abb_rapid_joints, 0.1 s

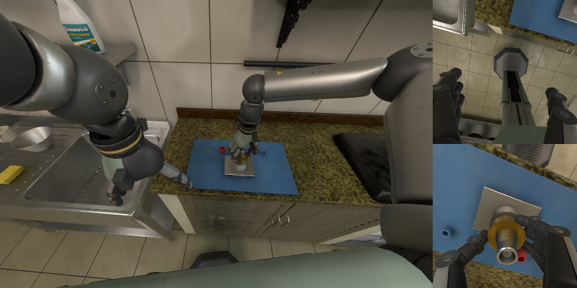R joints 111 31 -115 106 -72 15 57, 506 -160 109, -3 0 -100, -26 97 1, 50, tips 0 -33 144, 23 24 145, 0 36 147, -23 29 146. L joints 148 36 -100 142 -63 47 -66, 291 114 302, 0 0 -100, 0 -100 0, 126, tips 0 76 145, 23 -74 147, 0 -74 147, -23 -74 147. Torso joints 887. Base. Camera 132 -9 609, 67 -7 -74, -10 -99 0
T_ROB_R: MoveAbsJ [111.0,31.4,-115.5,105.9,-72.0,15.1,57.4], vmax, fine, tool0;
T_ROB_R: g_MoveTo 50.4;
T_ROB_R: Set_thumb [0.0,-32.6,144.3];
T_ROB_R: Set_index [23.0,23.9,145.4];
T_ROB_R: Set_middle [0.0,35.5,146.9];
T_ROB_R: Set_ring [-23.0,29.5,146.4];
T_ROB_L: MoveAbsJ [148.4,35.6,-100.4,142.1,-63.2,47.3,-66.1], vmax, fine, tool0;
T_ROB_L: g_MoveTo 126.1;
T_ROB_L: Set_thumb [0.0,75.8,144.9];
T_ROB_L: Set_index [23.0,-74.1,146.5];
T_ROB_L: Set_middle [0.0,-74.1,146.5];
T_ROB_L: Set_ring [-23.0,-74.1,146.5];
Set_torso [887.5];
Set_base [0.0,0.0,0.0];

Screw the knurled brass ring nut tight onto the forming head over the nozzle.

T_ROB_R: MoveAbsJ [111.2,31.8,-116.0,105.9,-70.9,14.7,81.1], vmax, fine, tool0;
T_ROB_R: g_MoveTo 35.4;
T_ROB_R: Set_thumb [0.0,-14.3,139.5];
T_ROB_R: Set_index [23.0,22.9,145.4];
T_ROB_R: Set_middle [0.0,19.5,143.8];
T_ROB_R: Set_ring [-23.0,19.5,144.4];
T_ROB_L: MoveAbsJ [148.2,35.5,-100.8,141.9,-63.4,47.0,-66.6], vmax, fine, tool0;
Set_base [0.1,0.0,0.0];
